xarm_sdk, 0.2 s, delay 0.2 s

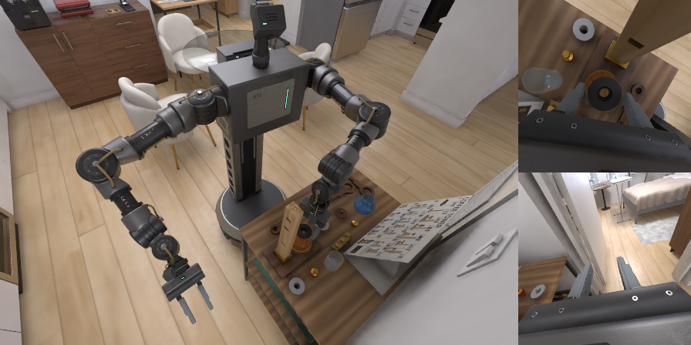R 617 -531 191, 94 10 -33, 10 -99 0, 44. L 552 -97 139, 11 -31 -94, -94 -34 0, 69. Base. Camera 795 -466 953, -54 34 -77, 52 86 2
right.set_servo_cartesian([617.4, -531.1, 190.7, 179.6, -70.6, 6.2])
right.set_gripper_position(340)
left.set_servo_cartesian([551.5, -97.4, 138.6, -180.0, -19.4, -70.3])
left.set_gripper_position(535)
base.move(0.0, 0.0, 0.0)

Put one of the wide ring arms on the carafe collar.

right.set_servo_cartesian([617.3, -531.0, 190.6, 179.7, -70.6, 6.2])
left.set_servo_cartesian([540.4, -63.6, 171.7, -179.9, -21.1, -69.8])
left.set_gripper_position(416)
